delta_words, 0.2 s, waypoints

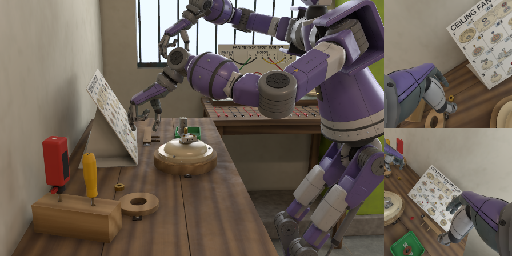R -62 176 1539, -1 100 0, -94 -1 -33, 62, tips 15 8 124, 24 85 125, 6 85 125, -10 40 66. L -139 340 1127, -4 100 -1, 99 4 13, 30, tips 15 -15 125, 15 -77 126, 6 -44 74, -10 -40 66. Base. Camera 509, 0 29 96, 100 -1 0

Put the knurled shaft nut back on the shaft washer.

R right 0 close 1t500500500i499500500m500500500r500500500 L left 33 down 17 near 35 cw 2 close 2i500504499m500500500r500500500 B500500500
